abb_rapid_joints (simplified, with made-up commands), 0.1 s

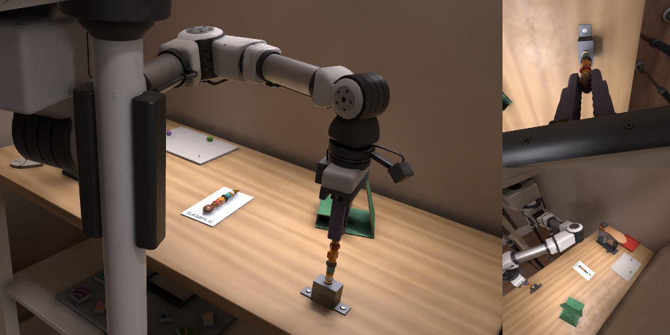R joints 5 97 84 121 81 91 -26, 405 -378 145, 0 -1 -100, -98 18 0, 14. Torso joints 624. Base. Camera -351 -400 572, 89 20 -41, 26 -96 9
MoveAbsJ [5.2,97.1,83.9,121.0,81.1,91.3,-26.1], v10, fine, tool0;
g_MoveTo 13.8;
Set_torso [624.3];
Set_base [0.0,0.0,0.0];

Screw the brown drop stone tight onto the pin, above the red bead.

MoveAbsJ [5.4,95.4,83.4,121.0,82.3,92.9,6.1], v80, fine, tool0;
g_MoveTo 0.0;
